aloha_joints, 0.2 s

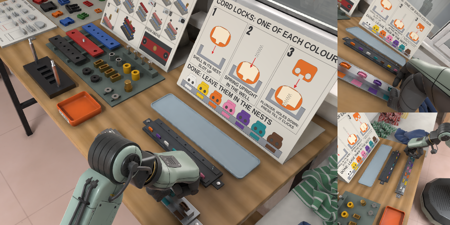R joints 0 1 125 -17 -93 22, 544 -39 35, 0 0 -100, 88 -47 0, 0, tips 22 43 129, 24 70 131, 8 52 89, -13 49 79. Torso joints 585. Base. Camera 162 -255 713, 62 36 -70, 49 -87 -1
[-0.005, 0.026, 2.177, -0.290, -1.617, 0.390, 0.00, 0.022, 0.043, 0.129, 0.024, 0.070, 0.131, 0.008, 0.052, 0.089, -0.013, 0.049, 0.079, 0.585, 0.000, 0.000, 0.000]

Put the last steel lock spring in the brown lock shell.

[0.006, 0.032, 2.174, -0.281, -1.617, 0.376, 0.00, 0.022, 0.043, 0.129, 0.024, 0.069, 0.131, 0.008, 0.052, 0.089, -0.013, 0.048, 0.079, 0.585, 0.000, 0.000, 0.000]
